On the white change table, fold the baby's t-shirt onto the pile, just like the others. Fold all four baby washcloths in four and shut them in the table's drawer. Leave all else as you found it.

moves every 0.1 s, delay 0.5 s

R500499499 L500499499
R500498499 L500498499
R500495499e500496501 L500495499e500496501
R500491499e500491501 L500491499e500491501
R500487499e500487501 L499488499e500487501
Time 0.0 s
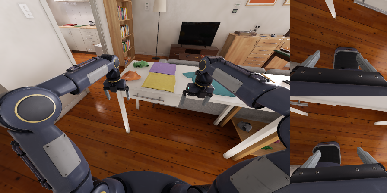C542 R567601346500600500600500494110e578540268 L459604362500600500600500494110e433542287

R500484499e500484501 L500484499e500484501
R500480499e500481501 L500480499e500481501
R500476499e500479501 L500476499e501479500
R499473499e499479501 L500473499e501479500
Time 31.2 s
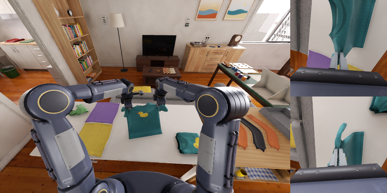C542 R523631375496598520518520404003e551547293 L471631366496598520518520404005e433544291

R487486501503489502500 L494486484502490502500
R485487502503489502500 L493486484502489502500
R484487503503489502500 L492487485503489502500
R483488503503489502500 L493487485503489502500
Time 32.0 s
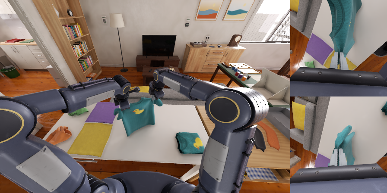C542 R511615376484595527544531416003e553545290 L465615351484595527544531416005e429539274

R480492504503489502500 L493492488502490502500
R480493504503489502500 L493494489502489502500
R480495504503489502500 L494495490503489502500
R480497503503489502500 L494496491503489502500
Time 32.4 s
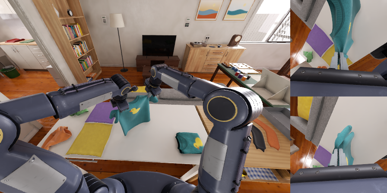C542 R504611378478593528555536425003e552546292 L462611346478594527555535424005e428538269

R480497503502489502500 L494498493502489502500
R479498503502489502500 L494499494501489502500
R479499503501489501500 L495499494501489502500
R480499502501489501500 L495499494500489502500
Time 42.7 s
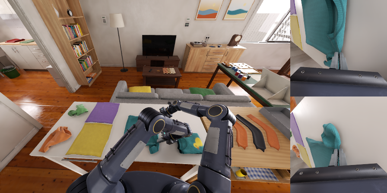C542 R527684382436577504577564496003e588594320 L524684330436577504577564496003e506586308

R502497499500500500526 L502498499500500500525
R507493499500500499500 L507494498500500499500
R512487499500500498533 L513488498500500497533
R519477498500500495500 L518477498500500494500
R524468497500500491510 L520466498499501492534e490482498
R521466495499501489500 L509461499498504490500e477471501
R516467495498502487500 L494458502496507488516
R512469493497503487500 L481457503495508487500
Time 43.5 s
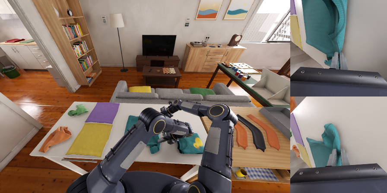C542 R531680382438578503578562495034e589591318 L528680329438579504578562495003e506585307

R511470492498503487503e488473488 L474458504495508487500
R511474491498503487500 L471463504495509488500
R509480490498503488500 L471472504496509489500
R509487491497506489500 L471482505496510490500
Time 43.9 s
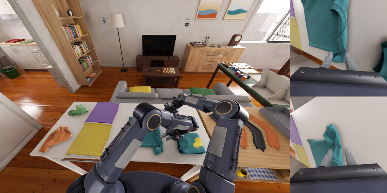C542 R540667381450587503586550493037e586577312 L531665330450587504586550488039e497572307

R508493492497509492500 L473492504496511492500
R507496493498512495500 L474498505497512495500
R506497493498515497500 L474499505498513497500
R506498492498516498500 L474499505498514498500
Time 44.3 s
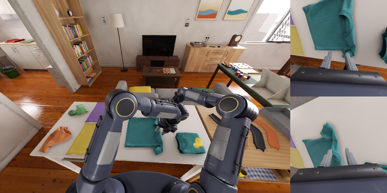C542 R545655377469595502594531486040e581566307 L518648332470595503591530471039e474556306

R506497493498515498500 L474499505498514499500
R506497492497516498500 L473500506498514498500
R506498492498516498500 L474500506498513498500
R506498492498516497500 L473500507498514498500
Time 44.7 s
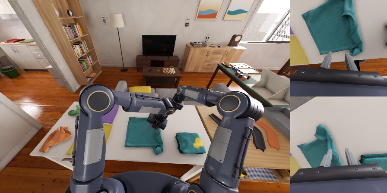C542 R549654374477597504591523466040e578561304 L507647335478597504586521453039e459551305

R506498493498515497500 L474500506498514498500
R507498493498515498500 L473500506498514498500e474501496
R506498492498515498500 L474500506498513498500
R505498492498516498500 L473501507498514497500
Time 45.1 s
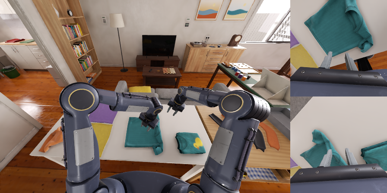C542 R552653371481598506581519444040e576557300 L496647338481598505574517435039e448550304

R505498492498516498500 L473501507499514497500
R505499492497516498500 L473501507499513498500
R505499493497515498500 L474501507498513498500
R505499492498515497500 L474501508498514498500
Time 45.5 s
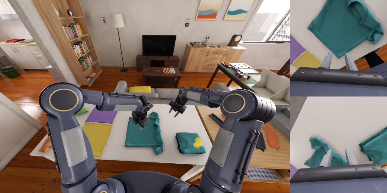C542 R555653368486599506566514426040e574554298 L484648341486599505559512420039e437549301

R505498492498516497500 L472502508498514498500
R504498492498516498500 L473502507498514498500
R503499492498515498500 L473502508498514498500
R504500491498515498500 L472503509499514498500
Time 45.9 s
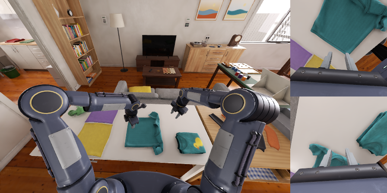C542 R557652365490599505549510413040e572552296 L474648345491599505544509410039e428549298

R503499492498516498500 L472503508499514498500
R503499492498516498500 L472503508498514498500
R503499492497515498500 L473503509498514498500
R502499493498512498500 L478503507499511498500
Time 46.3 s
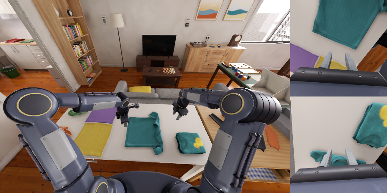C542 R559652362495600504524505403040e569550294 L460650349495600503521504402039e421551295

R501499495499510498500 L483503505499508499500
L491501501
R500500498 L497500500500502500500
R501500499500500500500 L500499499
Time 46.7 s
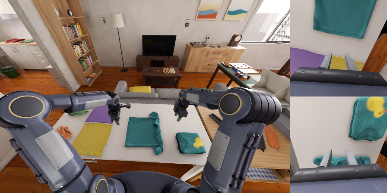C542 R560652359499600501501501400040e566548293 L448651353499600501500501400039e415553294

hold
hold
hold
L501499499
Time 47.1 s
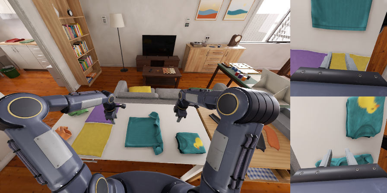C542 R560652358500600500494500400040e565548293 L445652354500600500494500400039e412554294

R501500498 L502499499
hold
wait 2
R487499499500500499504 L504503498500500497503
R473500498500500497512 L509507498500499495507
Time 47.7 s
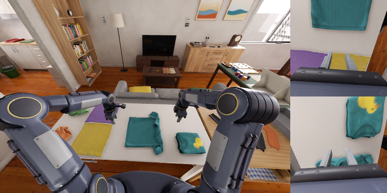C542 R561652358500600500494500400040e565548293 L445652354500600500494500400039e413554294

R462503498500500495500 L512512499499499492500
R456506497500500494519 L516515499499500490511
R455508497499500494500 L517516499500500490500
R458510497499500494517e469508511 L518517498500500489504
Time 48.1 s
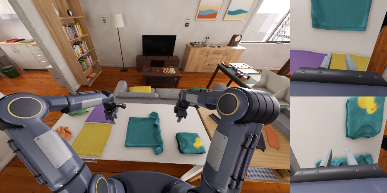C542 R558652358501600500494500400040e563548293 L446653354502600500494500400039e412554294

R462512497500500494500 L518519498500500489500
R466514497500500494508 L517520498500500489503e486521512
R470516497500500494500 L517519498499500489500
R473518497500500494505 L517520499499500489503
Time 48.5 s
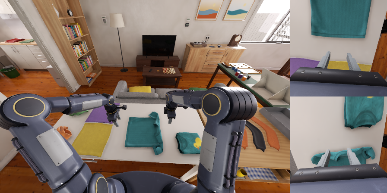C542 R538655357510599499494500400066e551549296 L454660354517599499495500400054e410558298

R479519497500500495500 L517520499500500491500
R482521497500500496500 L517522498500500493500
R484528497500500497500 L516524498500500495500
R487534497 L514524499
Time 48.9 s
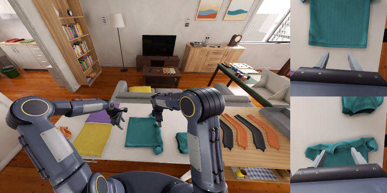C542 R525661356519598499494500400075e536554301 L460668354532595498495500400057e404567303

R491531498 L511520500
R495524498 L509515499
R498513498 L505508498
R500505498
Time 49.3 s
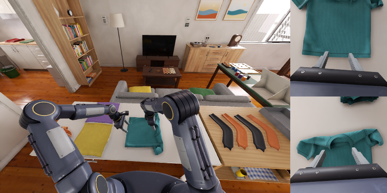C542 R515674355526596498494500400080e525561304 L468680353543590497495500400060e402576309

hold
hold
hold
hold
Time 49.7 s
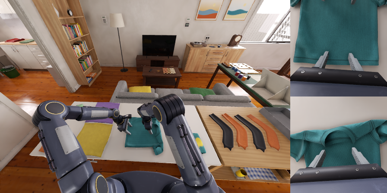C542 R513682355526597498494500400080e520567308 L471685353543590497495500400060e404580313

hold
R502498500
hold
R501499499
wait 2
R502502499 L501500499
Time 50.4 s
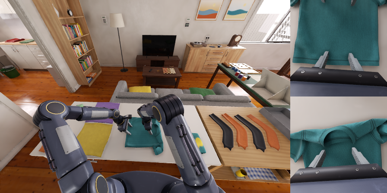C542 R513683355526597499494500400080e520567308 L471685353542590498495500400060e404580313

R504505499 L501501499
R505507498 L501501499
R504507498 L501501499
hold
hold
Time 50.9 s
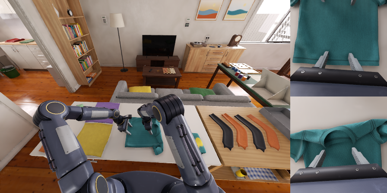C542 R513683355526597499494500400080e520567308 L471685353542590498495500400060e404580313

hold
R506499499
R511499499
R516500499
